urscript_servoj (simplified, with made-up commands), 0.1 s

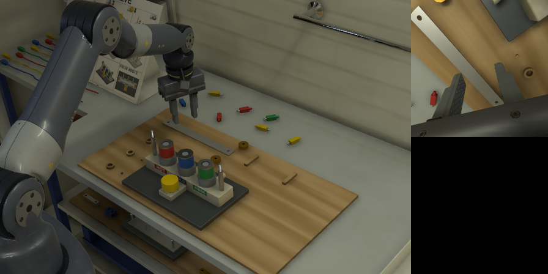R joints -23 63 50 0 66 -55, 622 238 861, 0 1 -100, -98 22 0, 42. Torso joints 500. Base. Camera -160 -925 1768, 48 66 -57, 78 -62 -7
servoj([-0.3984, 1.1027, 0.8790, 0.0051, 1.1540, -0.9577])
rq_move(157)
set_torso([0.500])
set_base([0.000, 0.000, 0.0000])

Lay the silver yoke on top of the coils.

servoj([-0.4283, 1.2424, 0.6628, 0.0110, 1.2263, -1.2087])
